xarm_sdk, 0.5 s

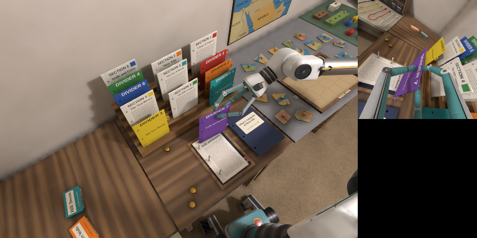R 480 14 962, 4 84 -55, 100 1 9, 5, tips 0 -9 199, 6 6 200, -7 6 199. Base. Camera 125 276 1607, 52 -15 -84, -41 -91 -9
arm.set_servo_cartesian([480.1, 14.4, 962.4, 170.8, -56.5, 98.4])
arm.set_gripper_position(22)
arm.move_thumb(0.0, -8.8, 199.3)
arm.move_index(5.8, 6.2, 199.6)
arm.move_middle(-6.8, 5.7, 198.9)
base.move(0.0, 0.0, 0.0)

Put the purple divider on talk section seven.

arm.set_servo_cartesian([481.7, 3.5, 894.0, 145.8, -85.6, 125.5])
arm.set_gripper_position(26)
arm.move_thumb(0.0, -7.9, 199.1)
arm.move_index(7.7, 6.2, 199.6)
arm.move_middle(-6.7, 5.7, 198.8)
base.move(-0.1, 0.0, 0.0)
